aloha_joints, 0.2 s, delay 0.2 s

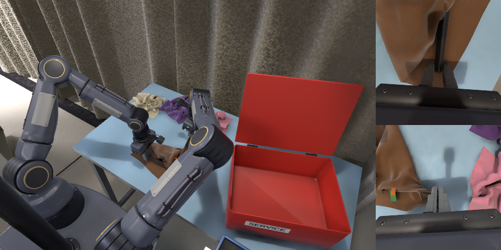R joints 5 55 32 69 -39 68 -58, 586 -80 83, 1 17 -99, 100 0 1, 1. L joints 2 49 33 107 -55 52 -21, 422 42 18, 0 -5 -100, -100 -5 0, 16. Torso joints 517. Base. Camera -18 -448 868, 59 37 -72, 54 -84 0
[0.037, 0.861, 0.570, 1.861, -0.961, 0.912, -0.374, 0.15, 0.087, 0.965, 0.554, 1.204, -0.679, 1.190, -1.011, 0.01, 0.517, 0.000, 0.000, 0.000]

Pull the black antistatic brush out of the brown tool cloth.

[0.038, 0.862, 0.571, 1.860, -0.960, 0.913, -0.377, 0.00, 0.087, 0.966, 0.554, 1.203, -0.679, 1.190, -1.011, 0.00, 0.517, 0.000, 0.000, 0.000]
